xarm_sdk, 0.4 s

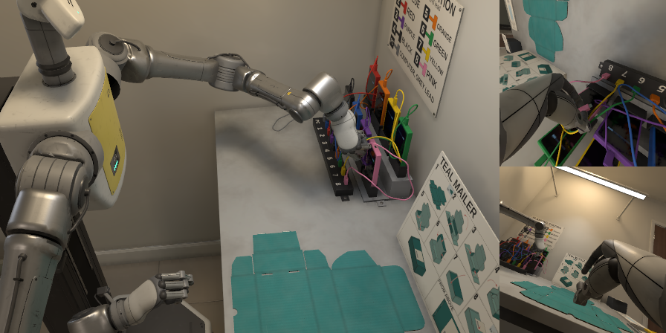R 275 -238 99, 84 31 -44, 47 -2 88, 9, tips 17 33 122, 18 68 124, 7 47 81, -11 44 71. L 778 154 157, 71 37 -60, 4 83 56, 0, tips 18 -42 121, 19 -63 123, 7 -47 70, -11 -45 62. Base. Camera 398 -912 1025, 4 76 -65, 100 -8 -4
right.set_servo_cartesian([275.4, -238.3, 99.1, 116.4, -9.4, 105.7])
right.set_gripper_position(73)
right.move_thumb(16.7, 32.6, 122.0)
right.move_index(18.0, 68.4, 123.8)
right.move_middle(7.2, 47.0, 80.6)
right.move_ring(-10.7, 43.8, 71.5)
left.set_servo_cartesian([777.9, 153.7, 157.3, 136.8, 34.7, 149.1])
left.set_gripper_position(0)
left.move_thumb(18.4, -41.7, 120.6)
left.move_index(19.2, -62.8, 123.4)
left.move_middle(7.1, -47.5, 70.0)
left.move_ring(-10.7, -44.5, 62.1)
base.move(0.0, 0.0, 0.0)

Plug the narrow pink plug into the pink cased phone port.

right.set_servo_cartesian([275.1, -237.9, 99.3, 116.4, -9.3, 105.6])
right.move_thumb(16.9, 32.7, 122.0)
right.move_index(17.9, 68.3, 123.8)
right.move_middle(7.1, 47.1, 80.7)
right.move_ring(-10.8, 44.0, 71.2)
left.set_servo_cartesian([779.0, 144.5, 188.9, 149.6, 54.2, 150.4])
left.move_thumb(22.1, -73.3, 103.0)
left.move_index(27.0, -30.1, 98.5)
left.move_middle(7.1, -48.5, 68.0)
left.move_ring(-10.7, -47.2, 60.1)
base.move(0.1, 0.0, 0.0)
